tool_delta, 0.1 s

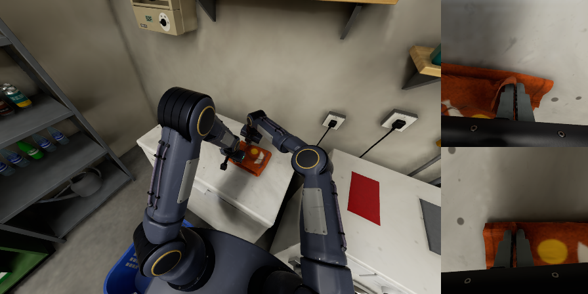R 163 647 598, 0 97 24, 84 13 -52, 4. L 75 647 479, 19 93 30, -85 0 52, 2. Base. Head 20 49. Camera 686, 0 75 66, 100 0 0

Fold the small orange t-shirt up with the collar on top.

R501494500503500500516 L499506499500501501516 B500500500
